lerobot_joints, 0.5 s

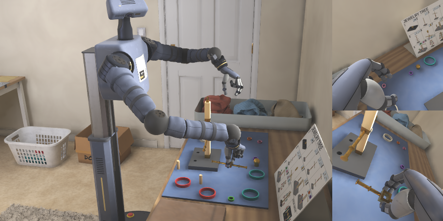R joints 56 37 -74 68 103 -58 -61, 554 -168 98, -10 2 -99, 20 98 0, 22, tips 14 29 124, 23 65 125, 6 66 125, -10 42 56, -22 42 51. L joints 56 58 -55 118 59 -66 55, 530 185 311, -3 -30 -96, -100 10 0, 38, tips 15 -21 125, 24 -73 126, 6 -73 125, -10 -40 66, -22 -39 60. Torso joints 819. Base. Camera 655 -1616 892, -24 91 -35, 97 24 -4
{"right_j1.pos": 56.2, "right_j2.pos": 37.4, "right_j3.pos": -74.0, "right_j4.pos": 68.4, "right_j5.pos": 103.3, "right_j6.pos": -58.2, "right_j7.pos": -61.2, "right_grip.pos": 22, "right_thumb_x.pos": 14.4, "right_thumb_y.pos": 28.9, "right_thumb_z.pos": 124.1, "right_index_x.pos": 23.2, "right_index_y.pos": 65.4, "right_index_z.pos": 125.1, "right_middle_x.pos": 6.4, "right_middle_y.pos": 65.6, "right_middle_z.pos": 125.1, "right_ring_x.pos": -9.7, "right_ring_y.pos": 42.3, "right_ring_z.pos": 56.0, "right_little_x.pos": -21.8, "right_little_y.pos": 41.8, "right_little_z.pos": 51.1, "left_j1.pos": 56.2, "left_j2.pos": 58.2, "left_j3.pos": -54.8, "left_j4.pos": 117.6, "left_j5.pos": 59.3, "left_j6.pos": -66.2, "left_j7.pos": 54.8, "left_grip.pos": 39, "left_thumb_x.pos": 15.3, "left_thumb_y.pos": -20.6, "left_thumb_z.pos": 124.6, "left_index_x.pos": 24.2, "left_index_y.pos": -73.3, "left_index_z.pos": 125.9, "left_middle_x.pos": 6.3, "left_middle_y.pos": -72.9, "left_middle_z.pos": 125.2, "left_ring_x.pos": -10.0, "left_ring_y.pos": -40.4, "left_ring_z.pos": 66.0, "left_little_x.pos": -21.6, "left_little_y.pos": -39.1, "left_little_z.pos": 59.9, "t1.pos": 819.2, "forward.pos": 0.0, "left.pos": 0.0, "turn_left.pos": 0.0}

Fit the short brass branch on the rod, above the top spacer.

{"right_j1.pos": 62.6, "right_j2.pos": 42.6, "right_j3.pos": -76.8, "right_j4.pos": 89.1, "right_j5.pos": 85.8, "right_j6.pos": -49.5, "right_j7.pos": -16.7, "right_grip.pos": 7, "right_thumb_x.pos": 15.8, "right_thumb_y.pos": 40.4, "right_thumb_z.pos": 121.4, "right_index_x.pos": 22.7, "right_index_y.pos": 60.2, "right_index_z.pos": 124.0, "right_middle_x.pos": 6.1, "right_middle_y.pos": 59.8, "right_middle_z.pos": 123.1, "right_ring_x.pos": -9.8, "right_ring_y.pos": 42.2, "right_ring_z.pos": 56.1, "right_little_x.pos": -21.2, "right_little_y.pos": 41.0, "right_little_z.pos": 51.9, "left_j1.pos": 56.2, "left_j2.pos": 58.2, "left_j3.pos": -54.8, "left_j4.pos": 117.6, "left_j5.pos": 59.2, "left_j6.pos": -66.2, "left_j7.pos": 54.8, "left_grip.pos": 39, "left_thumb_x.pos": 15.4, "left_thumb_y.pos": -20.1, "left_thumb_z.pos": 124.6, "left_index_x.pos": 24.2, "left_index_y.pos": -73.9, "left_index_z.pos": 125.9, "left_middle_x.pos": 6.2, "left_middle_y.pos": -73.0, "left_middle_z.pos": 125.2, "left_ring_x.pos": -10.0, "left_ring_y.pos": -40.4, "left_ring_z.pos": 65.8, "left_little_x.pos": -21.4, "left_little_y.pos": -39.1, "left_little_z.pos": 59.9, "t1.pos": 819.2, "forward.pos": 0.0, "left.pos": 0.0, "turn_left.pos": 0.0}
